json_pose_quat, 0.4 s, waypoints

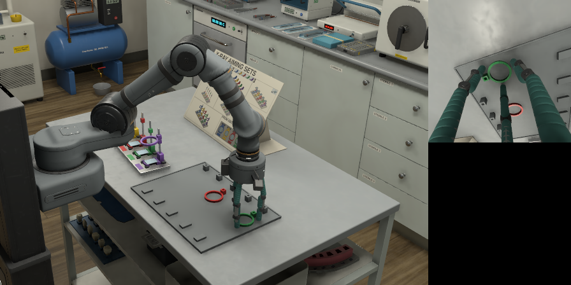R 466 -306 23, 0 0 -100, -92 -39 0, 70. Base. Camera -405 -1285 951, 54 70 -47, 80 -60 2
{"arm": {"position": [0.466, -0.306, 0.023], "rotation": [0.000, -0.834, 0.552, -0.002], "gripper": 0.070}, "base": [0.000, 0.000, 0.000]}

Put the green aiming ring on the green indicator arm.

{"arm": {"position": [0.466, -0.306, 0.022], "rotation": [0.000, -0.834, 0.552, -0.003]}}
